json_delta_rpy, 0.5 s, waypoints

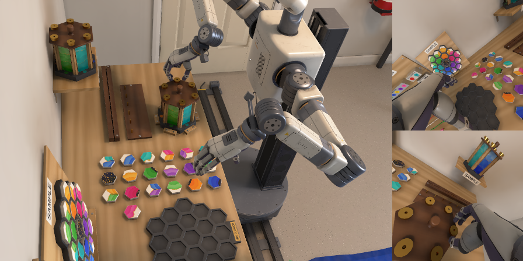R 439 -24 175, 0 0 -100, 97 -23 0, 35, tips 15 22 124, 24 71 125, 7 72 125, -10 40 66, -21 38 59. L 429 499 308, 0 0 -100, -100 0 0, 96, tips 15 12 123, 21 -106 124, 4 -106 125, -13 -107 122, -28 -104 102. Base. Camera 723 1140 1197, -22 -64 -74, -97 21 11

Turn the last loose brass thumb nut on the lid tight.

{"right": {"position": {"x": 0.3, "y": -0.9, "z": 0.2}, "rotation": {"roll": 0.3, "pitch": -0.2, "yaw": 58.4}, "grip": 0.36, "thumb": {"thumb_x": 0.3, "thumb_y": 0.1, "thumb_z": -0.1}, "index": {"index_x": 0.0, "index_y": -0.1, "index_z": 0.0}, "middle": {"middle_x": 0.0, "middle_y": 0.6, "middle_z": 0.1}, "ring": {"ring_x": 0.0, "ring_y": 0.1, "ring_z": 0.3}, "little": {"little_x": 0.1, "little_y": 1.0, "little_z": 0.8}}, "left": {"position": {"x": 0.4, "y": -0.4, "z": 0.1}, "rotation": {"roll": 0.1, "pitch": 0.0, "yaw": 0.0}}}
